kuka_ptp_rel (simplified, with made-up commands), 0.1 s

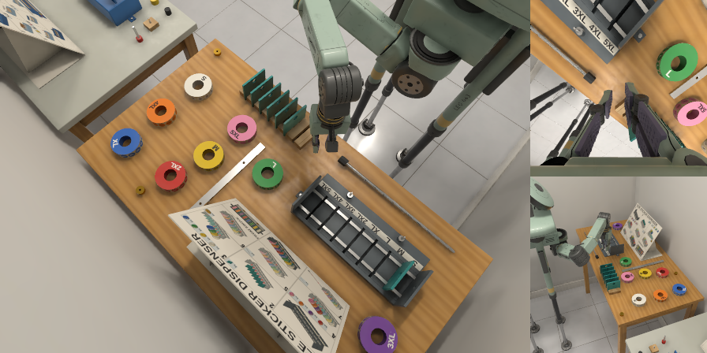R joints 82 110 -64 128 -58 96 9, 543 -59 133, 1 1 -100, 70 -72 0, 20. Torso joints 582. Base. Camera 896 109 904, -22 -26 -94, -70 72 -3

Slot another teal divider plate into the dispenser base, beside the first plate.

PTP_REL {A1 3.94, A2 0.44, A3 -0.33, A4 -0.23, A5 -0.06, A6 -0.01, A7 4.49}
